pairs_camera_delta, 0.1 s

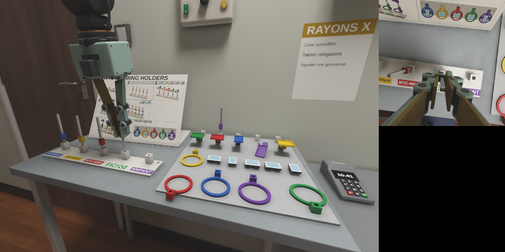R -210 9 532, 5 90 43, 95 9 -30, 12. Camera 284, -1 -95 -31

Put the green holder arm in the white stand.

position x=+1 y=+8 z=+4 rotation rx=+0.3 ry=-0.1 rz=+0.4 grip=-12
